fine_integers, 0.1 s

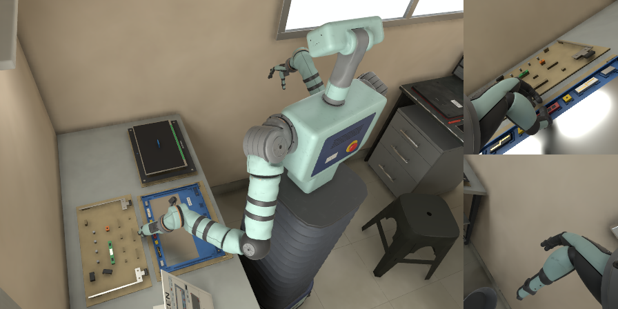R 465 -280 1061, 0 0 -100, 100 0 0, 81, tips 13 -10 103, 18 89 104, 3 90 105. L 204 529 830, 29 -8 -95, -26 -96 0, 4, tips 16 -28 88, 15 -53 92, 5 -37 62. Base. Camera -448 761 2005, 51 -45 -73, -59 -80 9
46511,-28015,106118,-22196,-22195,-28,8060,1259,-1032,10331,1784,8897,10429,338,8961,10529,20419,52894,83007,30396,-4084,4669,432,1574,-2779,8764,1466,-5289,9215,483,-3652,6233,0,0,0

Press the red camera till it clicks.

46590,-27884,106139,-22197,-22207,10,8060,1258,-1031,10331,1784,8896,10429,337,8961,10529,20439,53010,82457,30412,-4066,4622,708,1371,-2475,9267,1456,-5287,9218,521,-3666,6215,6,19,-4
